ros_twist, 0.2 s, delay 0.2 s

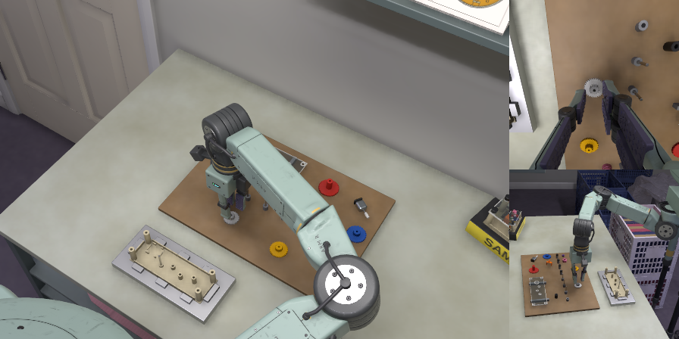R 671 240 59, 0 0 -100, 99 14 0, 22. Base. Camera 148 -277 1148, 46 40 -80, 66 -75 1

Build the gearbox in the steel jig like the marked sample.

twist: {linear: {x: 0.000, y: 0.000, z: 0.000}, angular: {x: 0.00, y: 0.00, z: 0.00}}
gripper: {position: 0.022}
cmd_vel: {linear: {x: 0.000, y: 0.000}, angular: {z: 0.00}}
